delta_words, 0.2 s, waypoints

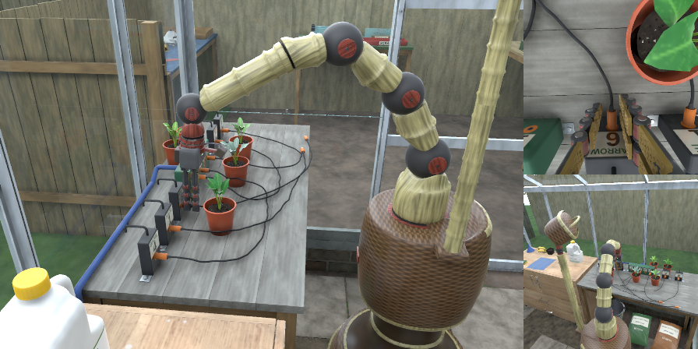R -198 641 1095, -6 100 0, -9 0 -100, 27. Base. Camera 691, 0 45 89, 100 0 0

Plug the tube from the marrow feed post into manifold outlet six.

R right 2 up 5 away 1 B500500500
